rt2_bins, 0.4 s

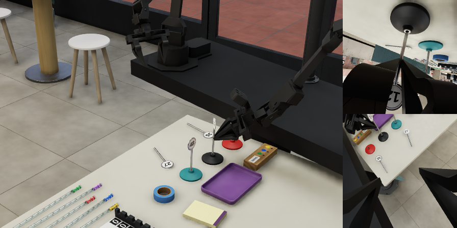R 339 -269 977, 18 54 -82, 93 -37 -4, 66. L 367 60 834, 65 -58 -50, 67 74 1, 5. Camera 1438 1000 1675, -60 -64 -47, -73 68 1

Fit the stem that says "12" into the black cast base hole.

0 128 128 128 128 128 128 0 128 128 123 127 129 129 255
